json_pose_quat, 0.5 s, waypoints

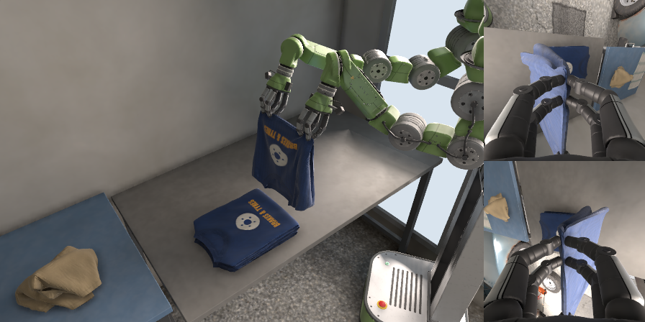R 711 109 410, 25 40 -88, -47 -75 -47, 2, tips 19 -10 146, 18 7 144, -18 8 144, -18 -10 146. L 537 219 410, 25 40 -88, 47 75 48, 1, tips 18 10 145, 18 -7 144, -18 -8 144, -18 9 145. Base. Camera 304 1253 1106, 34 -72 -60, -92 -38 -6
{"right": {"position": [0.711, 0.109, 0.410], "rotation": [0.235, -0.932, 0.268, -0.067], "gripper": 0.002, "thumb": [0.019, -0.010, 0.146], "index": [0.018, 0.007, 0.144], "middle": [-0.018, 0.008, 0.144], "ring": [-0.018, -0.010, 0.146]}, "left": {"position": [0.537, 0.219, 0.410], "rotation": [0.067, 0.268, 0.932, 0.236], "gripper": 0.001, "thumb": [0.018, 0.010, 0.145], "index": [0.018, -0.007, 0.144], "middle": [-0.018, -0.008, 0.144], "ring": [-0.018, 0.009, 0.145]}, "base": [0.000, 0.000, 0.000]}

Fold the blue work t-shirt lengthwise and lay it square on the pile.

{"right": {"position": [0.711, 0.128, 0.415], "rotation": [0.243, -0.930, 0.267, -0.070], "gripper": 0.000, "thumb": [0.019, 0.007, 0.136], "index": [0.018, -0.015, 0.131], "middle": [-0.018, -0.015, 0.131], "ring": [-0.018, 0.016, 0.131]}, "left": {"position": [0.536, 0.238, 0.415], "rotation": [0.069, 0.268, 0.930, 0.241], "gripper": 0.000, "thumb": [0.018, -0.008, 0.136], "index": [0.018, 0.016, 0.131], "middle": [-0.018, 0.015, 0.131], "ring": [-0.018, -0.015, 0.131]}}
